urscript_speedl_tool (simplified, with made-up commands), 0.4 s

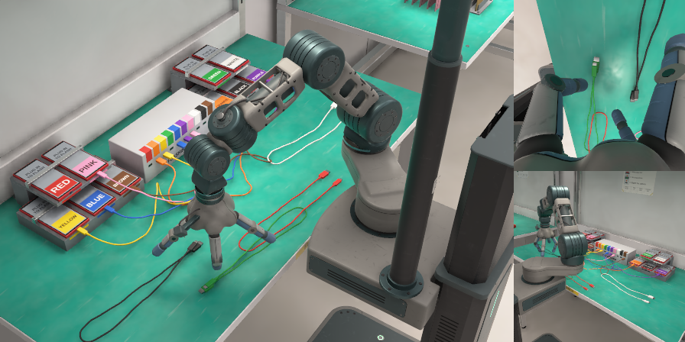R -94 1119 1064, 2 100 0, -14 0 99, 68, tips 0 -40 157, 124 0 138, 0 47 158, -124 0 138. Base. Camera 1201, 0 64 77, 100 0 0

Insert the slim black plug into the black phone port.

speedl(in_tool([0.010, 0.020, -0.006, 0.00, -0.01, -0.20]), a=5)
rq_move(204)
set_thumb([0.000, 0.029, 0.000])
set_index([0.000, 0.000, 0.000])
set_middle([0.000, -0.039, 0.000])
set_ring([0.000, 0.000, 0.000])
set_base([0.000, 0.000, 0.000])
